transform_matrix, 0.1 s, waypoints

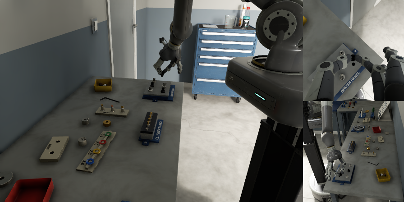R 197 -638 98, 15 -47 -87, -94 -34 3, 7, tips 0 -18 175, 30 95 177, 0 13 177, -30 100 175. Camera 508 483 483, -19 -88 -44, -98 21 2
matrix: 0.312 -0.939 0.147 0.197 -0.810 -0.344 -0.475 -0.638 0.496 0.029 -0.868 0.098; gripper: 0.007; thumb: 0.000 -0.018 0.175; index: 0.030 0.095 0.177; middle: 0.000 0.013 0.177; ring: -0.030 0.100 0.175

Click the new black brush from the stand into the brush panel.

matrix: 0.311 -0.940 0.137 0.193 -0.812 -0.338 -0.475 -0.642 0.494 0.036 -0.869 0.097; gripper: 0.000; thumb: 0.000 -0.008 0.171; index: 0.030 0.095 0.176; middle: 0.000 -0.003 0.170; ring: -0.030 0.099 0.175
